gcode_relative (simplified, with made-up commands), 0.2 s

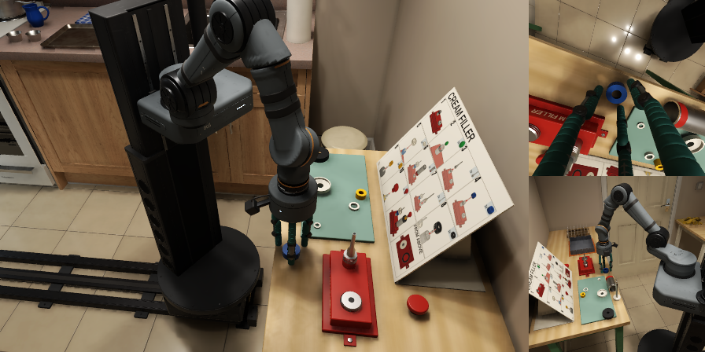R 515 -105 885, 0 0 -100, -99 -14 0, 56. Base. Camera 863 -567 1615, -51 55 -66, 75 66 -2

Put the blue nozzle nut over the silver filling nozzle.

G91 G1 X-0.5 Y-0.2 Z-7.0
